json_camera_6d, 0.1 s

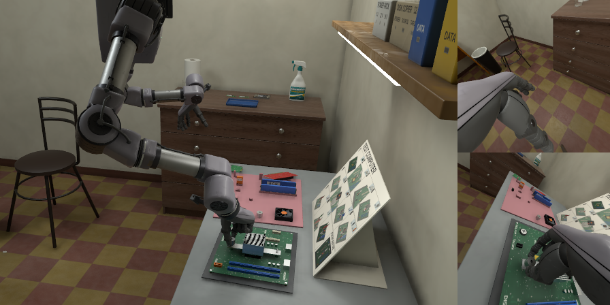R 10 248 1144, -6 92 38, 55 -29 79, 5, tips 15 33 124, 22 62 125, 5 43 65, -12 41 57, -27 39 52. L -146 -123 1801, 34 84 42, 78 0 -63, 96, tips 15 12 123, 26 -105 124, 5 -106 125, -16 -106 122, -40 -102 103. Base. Camera 713, 4 -92 -38
{"right": {"position": [0.010, 0.248, 1.144], "rotation": [-0.835, -0.252, 0.489, 0.547, -0.290, 0.785], "gripper": 0.005, "thumb": [0.015, 0.033, 0.124], "index": [0.022, 0.062, 0.125], "middle": [0.005, 0.043, 0.065], "ring": [-0.012, 0.041, 0.057], "little": [-0.027, 0.039, 0.052]}, "left": {"position": [-0.146, -0.123, 1.801], "rotation": [0.533, -0.540, 0.652, 0.775, 0.002, -0.632], "gripper": 0.096, "thumb": [0.015, 0.012, 0.123], "index": [0.026, -0.105, 0.124], "middle": [0.005, -0.106, 0.125], "ring": [-0.016, -0.106, 0.122], "little": [-0.040, -0.102, 0.103]}, "base": [0.000, 0.000, 0.000]}

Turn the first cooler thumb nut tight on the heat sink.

{"right": {"position": [0.011, 0.248, 1.143], "rotation": [-0.558, -0.336, 0.759, 0.829, -0.177, 0.531], "gripper": 0.000, "thumb": [0.017, 0.043, 0.121], "index": [0.021, 0.050, 0.121], "middle": [0.005, 0.044, 0.064], "ring": [-0.011, 0.041, 0.057], "little": [-0.027, 0.040, 0.051]}, "left": {"position": [-0.145, -0.122, 1.800], "rotation": [0.532, -0.540, 0.652, 0.775, 0.001, -0.632], "gripper": 0.096, "thumb": [0.015, 0.012, 0.123], "index": [0.026, -0.105, 0.124], "middle": [0.005, -0.106, 0.125], "ring": [-0.016, -0.106, 0.122], "little": [-0.040, -0.102, 0.103]}, "base": [0.000, 0.000, 0.000]}
